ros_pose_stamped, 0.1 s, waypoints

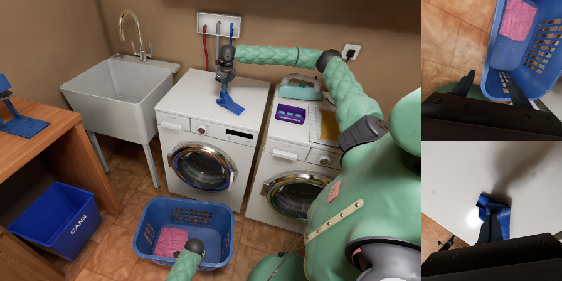R 684 -622 932, -1 0 -100, -42 -91 0, 2. L 544 60 390, 4 -19 -98, 27 -94 20, 71. Camera 365 422 1549, 26 -69 -68, -93 -38 3
right_pose: {position: {x: 0.6840, y: -0.6219, z: 0.9317}, orientation: {x: -0.976, y: 0.217, z: 0.004, w: 0.001}}
right_gripper: {position: 0.0020}
left_pose: {position: {x: 0.5438, y: 0.0605, z: 0.3897}, orientation: {x: 0.986, y: 0.136, z: 0.006, w: 0.099}}
left_gripper: {position: 0.0710}

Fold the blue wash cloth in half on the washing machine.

right_pose: {position: {x: 0.7124, y: -0.6459, z: 0.9118}, orientation: {x: -0.976, y: 0.217, z: 0.000, w: -0.001}}
right_gripper: {position: 0.0000}
left_pose: {position: {x: 0.5436, y: 0.0606, z: 0.3896}, orientation: {x: 0.986, y: 0.132, z: 0.006, w: 0.099}}
